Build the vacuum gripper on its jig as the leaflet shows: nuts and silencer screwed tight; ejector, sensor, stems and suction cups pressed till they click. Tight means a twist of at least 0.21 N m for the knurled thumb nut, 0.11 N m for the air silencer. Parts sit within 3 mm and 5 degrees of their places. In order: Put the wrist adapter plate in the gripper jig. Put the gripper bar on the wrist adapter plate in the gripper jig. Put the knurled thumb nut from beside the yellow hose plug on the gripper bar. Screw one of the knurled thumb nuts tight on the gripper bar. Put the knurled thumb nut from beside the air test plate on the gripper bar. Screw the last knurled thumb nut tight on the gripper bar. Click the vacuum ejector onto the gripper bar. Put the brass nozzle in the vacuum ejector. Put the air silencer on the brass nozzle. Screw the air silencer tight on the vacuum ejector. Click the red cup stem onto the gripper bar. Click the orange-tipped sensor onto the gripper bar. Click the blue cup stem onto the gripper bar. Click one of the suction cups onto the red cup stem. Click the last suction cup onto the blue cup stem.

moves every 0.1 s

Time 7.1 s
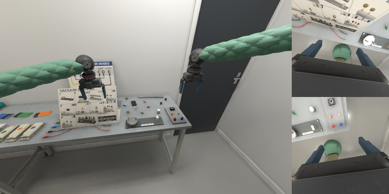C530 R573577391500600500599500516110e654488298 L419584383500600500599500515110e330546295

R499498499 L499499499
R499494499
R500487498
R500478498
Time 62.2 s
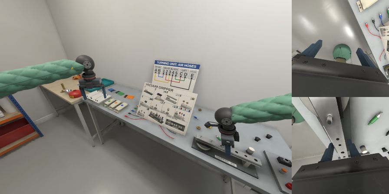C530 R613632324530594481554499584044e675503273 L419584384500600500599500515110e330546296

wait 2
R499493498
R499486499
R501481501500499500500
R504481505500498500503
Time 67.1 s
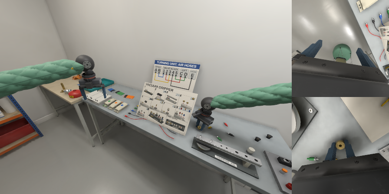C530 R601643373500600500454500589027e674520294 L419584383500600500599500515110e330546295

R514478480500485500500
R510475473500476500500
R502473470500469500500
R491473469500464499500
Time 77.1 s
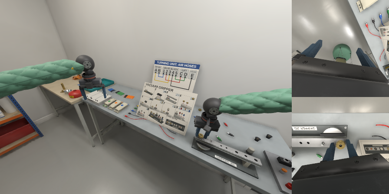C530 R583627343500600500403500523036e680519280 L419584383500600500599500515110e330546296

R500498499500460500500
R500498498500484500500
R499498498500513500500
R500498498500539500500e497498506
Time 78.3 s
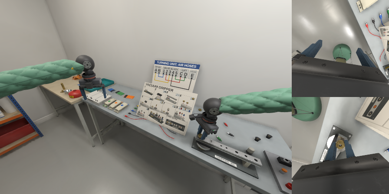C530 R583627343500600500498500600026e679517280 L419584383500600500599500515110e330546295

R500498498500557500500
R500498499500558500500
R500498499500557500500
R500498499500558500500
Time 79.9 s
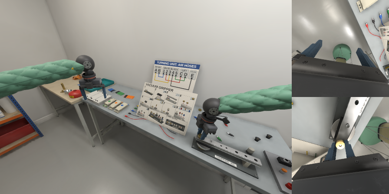C530 R583627343500600500496500400026e676512282 L420584384500600500599500515110e330546296

hold
hold
R500498498500499500510
R500498498500499500509
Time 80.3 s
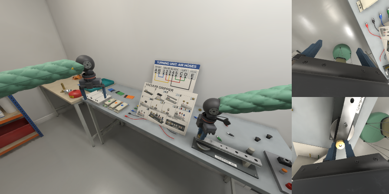C530 R583627343500600500491500400026e676512282 L420584383500600500599500515110e330546295

R500498498499494500500
R500498498499476500500
R500499499500456500500
R500499499501445500500
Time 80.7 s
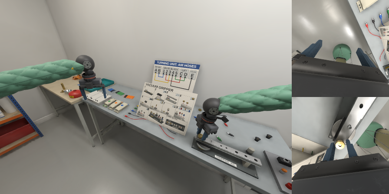C530 R583627343500600499523499403035e677513282 L419584383500600500599500515110e330546296

R500498499500443500500
R500498499500442500500
R500498499500443500500
R500498498500442500500
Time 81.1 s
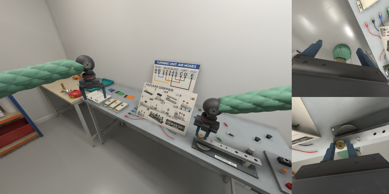C530 R583628343500600500586500450035e677514281 L419584383500600500599500515110e330546296

R500498498500443500500
R499498498500442500500
R499498499500442500500
R500498499500443500500
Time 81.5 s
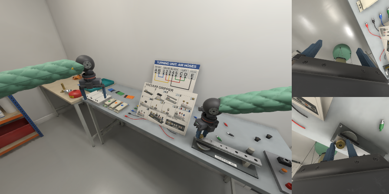C530 R583627343500600500598500520035e678516281 L419584383500600500599500515110e330546296

R500499499500444500500
R500499498501443500500
R500498498501442500500
R500498499500443500500
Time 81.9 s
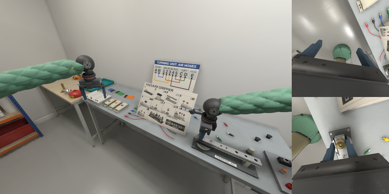C530 R583627343500600500545500589035e679517280 L419584383500600500599500515110e330546295

R500498499500442500500
R500498499500443500500
R500498498500443500500
R500498498501443500500
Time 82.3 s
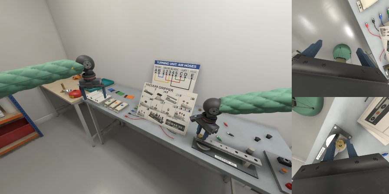C530 R583627343499600500474500597035e679518280 L419584384500600500599500515110e330546296

R499498498501444500500
R500498499500443500500
R500498499500442499500
R500499499500442500500
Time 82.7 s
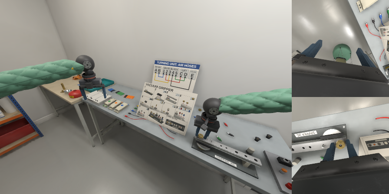C530 R583627343500600500408500538035e679519281 L419584384500600500599500515110e330546296

R499498498500445500465
R500498499500460500500
hold
R500499498501513500500
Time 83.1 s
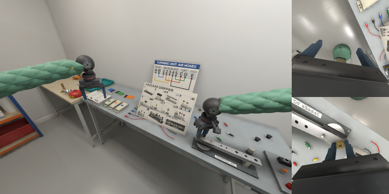C530 R583627343500600500401500484027e680519281 L419584383500600500599500515110e330546296

R500499498501539500500
R500499498500553500500e497499506
R500499498500558500500
R500499498500558500500
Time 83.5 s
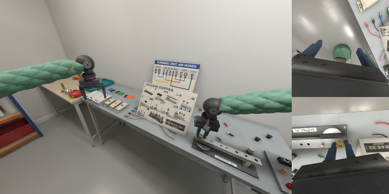C530 R583627343500600500407500538027e680519280 L419584383500600500599500515110e330546296

R500499498500558500500
R500499498500557500500
R500499498500558500500
R500499498500557500500
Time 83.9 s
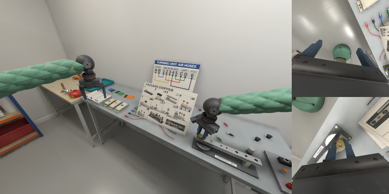C530 R583627343500600500475500597027e679518280 L420584383500600500599500515110e330546296

R500499499500557500500
R500499499500557500500
R500499499500557500500
R500499499500557500500
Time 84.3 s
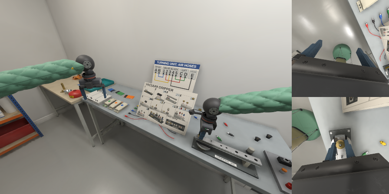C530 R583627343500600500545500589027e679517281 L420584384500600500599500515110e330546296

R500499499500557500500
R500499499500556500500e496497508
R500499499500557500500
R500499499500558500500
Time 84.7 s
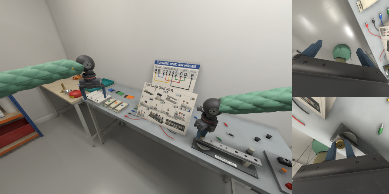C530 R583628343500600500596500529027e678516281 L420584384500600500599500515110e330546296

R500499499500557500500
R500499499500557500500
R500499499500558500500
R500499499500558500500
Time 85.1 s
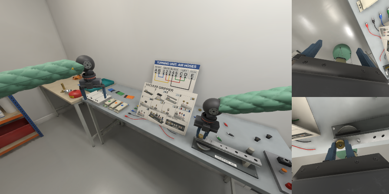C530 R583628343500600500581500442027e678515282 L420584384500600500599500515110e330546296

R500499499500557500500
R500499499500558500500
R500499498500557500500
R500499498500544500500
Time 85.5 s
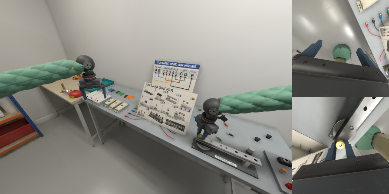C530 R583628343500600500523500403027e677513282 L420584384500600500599500515110e330546296

R500499498500521500500
hold
hold
R500499498500499500510
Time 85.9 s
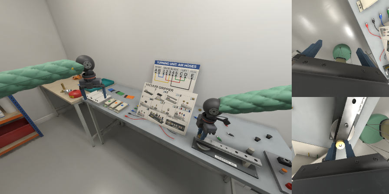C530 R583628343500600500495500400027e677513282 L420584383500600500599500515110e330546296

R500499498500495500509
R500499498500476500500
R500498499500456500500
R500498499500445500500
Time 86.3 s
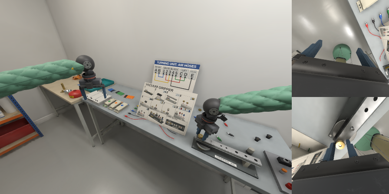C530 R583628343500600500536500407036e677513282 L420584383500600500599500515110e330546296

R500498499500443500500
R500498499500443500500
R500498499500442500500
R500498498500443500500
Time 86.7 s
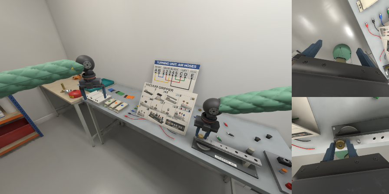C530 R583628343500600500593500463036e678515281 L419584383500600500599500515110e330546296

R499498498501443500500
R499498499501444500500
R500498499500443499500
R500498499500443499500
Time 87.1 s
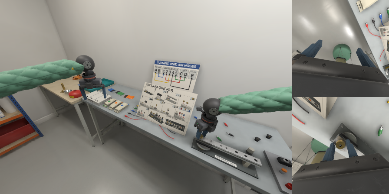C530 R583628343500600500591500541036e678516281 L419584383500600500599500515110e330546296

R500498498500442500500
R500499498500443500500
R500498498500444500500
R500498499500443500500
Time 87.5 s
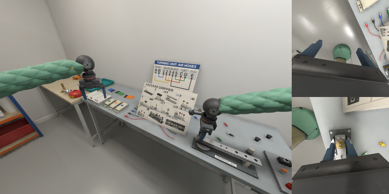C530 R583628343500600500532500595036e679517281 L419584383500600500599500515110e330546296

R500498499500442500500
R500498499500442500500
R499498498500442500500
R500498498501443500500
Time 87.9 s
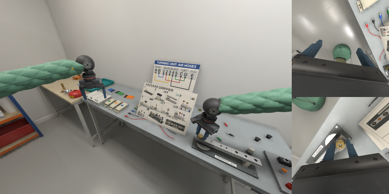C530 R583628343500600500453500588036e679518281 L419584383500600500599500515110e330546296

R500498498501443500500
R500498499500443500500e498503506
R500498499500443500500
R500499499500442500500
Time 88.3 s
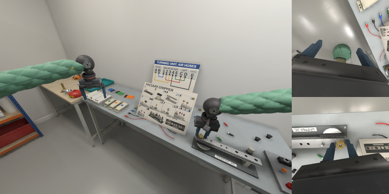C530 R583627343500600500407500537036e680520280 L419584383500600500599500515110e330546296

R500498499500443500464
R499498499500460500500
hold
R500499498500514500500
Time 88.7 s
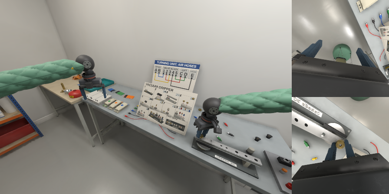C530 R583627343500600500402500481027e680520280 L419584383500600500599500515110e330546296

R500499498500540500500
R500499498500555500500
R500499498500559500500
R500499498500558500500
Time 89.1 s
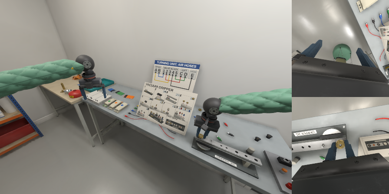C530 R583627343500600500411500546027e680519280 L419584383500600500599500515110e330546296

R500499498500558500500
R500499498500558500500
R499499498500559500500
R499499498500558500500
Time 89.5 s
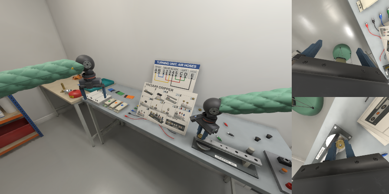C530 R583627343500600500473500596027e679518280 L419584384500600500599500515110e330546296

R499499498500559500500e495496509
R499499498500558500500
R500499499500558500500
R500499499500559500500
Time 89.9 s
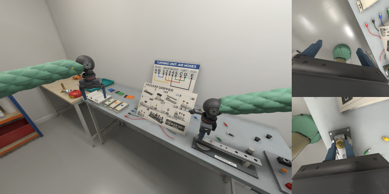C530 R583628343500600500562500579027e679517281 L419584384500600500599500515110e330546296

R500499499500558500500
R500499499500559500500
R500499499500558500500
R500499499500558500500
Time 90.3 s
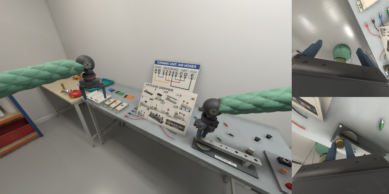C530 R583628343500600500598500518027e678516281 L420584384500600500599500515110e330546296

R500499499500559500500
R500499499500558500500
R500499499500558500500
R500499499500558500500
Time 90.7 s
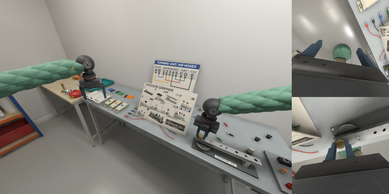C530 R583628343500600500579500439027e677514282 L420584384500600500599500515110e330546296

R500499499500558500500
R501499499500558500500
R500499499500542500500
R500498498500521500500
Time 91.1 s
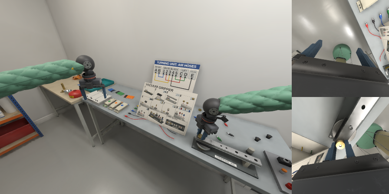C530 R583628343500600500515500401027e677513282 L420584384500600500599500515110e330546296

hold
hold
R500498498500501500514
hold
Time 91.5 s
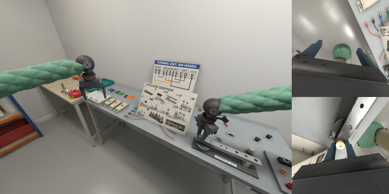C530 R583628343500600500513500401040e677513281 L419584383500600500599500515110e330546295

hold
hold
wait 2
R499491499
R500484500500500500506
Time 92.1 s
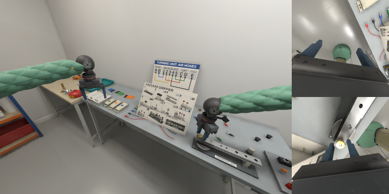C530 R583626343500600500512500401040e677513281 L419584383500600500599500515110e330546295

R505481504
R511483511500498499500
R519488522500494499500
R525493531500490500500
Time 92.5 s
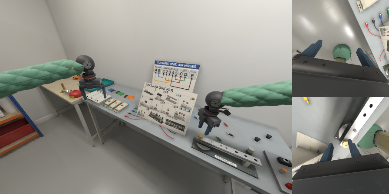C530 R589621350500600500518499402046e678512278 L420584384500600500599500515110e330546296

R530498538500486500500
R533500543500483500500
R534504547500480500500
R534507552501478500500
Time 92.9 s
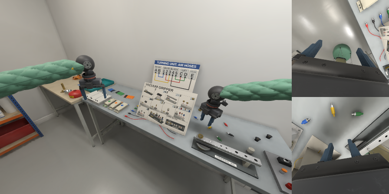C530 R602622368499600499542499409046e679516279 L419584384500600500599500515110e330546296

R533509555501477499500
R532510557501477499500
R530510558501476500500
R528510558501476500500
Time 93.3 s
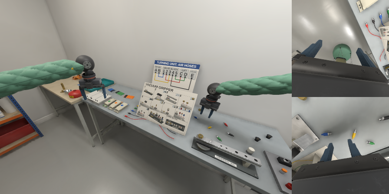C530 R614626389500600499566499425046e675518290 L419584383500600500599500515110e330546295

R526511560501475500500
R523511559501477499500
R519511555501481500500
R515511549501486500500
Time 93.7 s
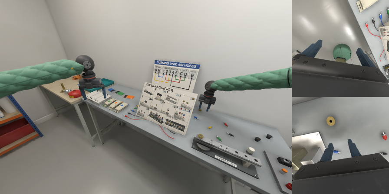C530 R626632415500600499588500452046e666520306 L419584383500600500599500515110e330546295

R511512539501489500500
R508511528502492499500
R505507518502495499500
R502503512501497500500
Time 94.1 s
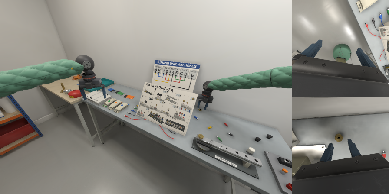C530 R629637427500600500592500461046e660523316 L419584383500600500599500515110e330546294

R501501508
R501501503
R500500501
hold
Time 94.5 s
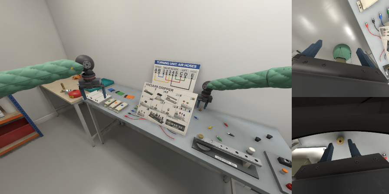C530 R629638429500600500592500462046e659524318 L419584383500600500599500515110e330546294

hold
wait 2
R499506498
R499514498
R500517499
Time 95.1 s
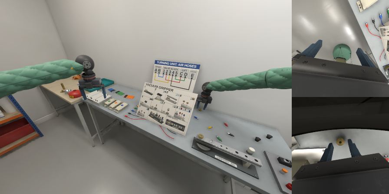C530 R629641429500600500592500462046e658526320 L419584383500600500599500515110e330546295

R500512499
R499505499
R499500498
hold
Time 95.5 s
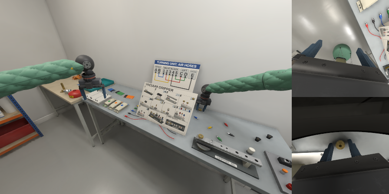C530 R629645429500600500592500462046e658527320 L419584383500600500599500515110e330546294

R500498498500500499460
R500498499500500499460
R499498499500500500460
R499498499500500500460
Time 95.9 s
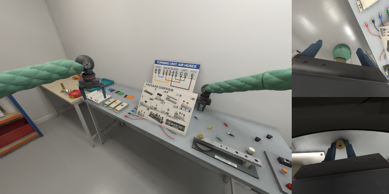C530 R629645429500600500592500462027e658527321 L419584383500600500599500515110e330546294

hold
hold
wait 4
R499491498
R499484496500499500500
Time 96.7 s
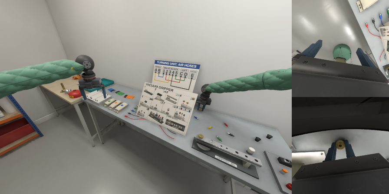C530 R629644428500600500593499462027e658526320 L419584383500600500599500515110e330546294

R496476489500496500500
R493473480500490500500
R491474473500480500500
R489477469500471500500
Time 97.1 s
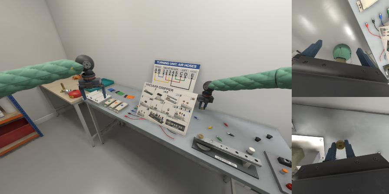C530 R627634420500600500598500482027e663523313 L419584383500600500599500515110e330546294

R488481467500465500500
R488483465500463500500
R487486463499459500500
R486489462499456500500
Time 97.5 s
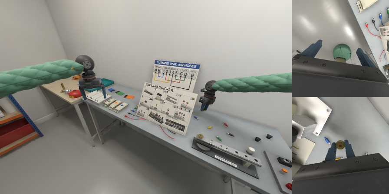C530 R622629408500600501596499529027e671525301 L419584383500600500599500515110e330546295

R486492462499454500500
R486493461500452500500
R487493462500452500500e514517481
R487494462500453500500
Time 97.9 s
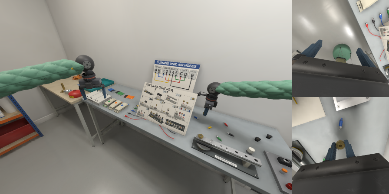C530 R616626393500600501556499583027e679531289 L419584383500600500599500515110e330546295

R487494463499454500500
R486493462499452500500
R486494462499452500500
R486494461500453500500
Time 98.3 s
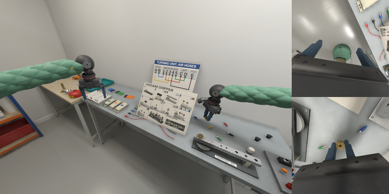C530 R610624377500600500485500599027e685540279 L419584383500600500599500515110e330546295

R486494462500453500500e509524484
R487494462500452500500e508525484
R487494462499453500500e507523485
R487494462500453500500
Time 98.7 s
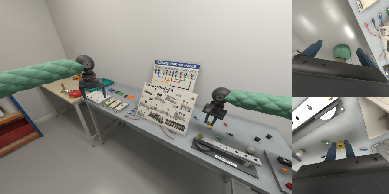C530 R605622362500600500426500568027e690554270 L419584383500600500599500515110e330546295

R486494461500453500500
R486494461500454500500
R485496460499460500500
R486499461499468500500
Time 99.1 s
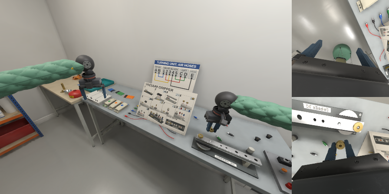C530 R599621346500600500401500513027e692570261 L419584384500600500599500515110e330546296

R489501468500477500500
R492503476500484500500
R494502483499489500500
R495500487500493500500
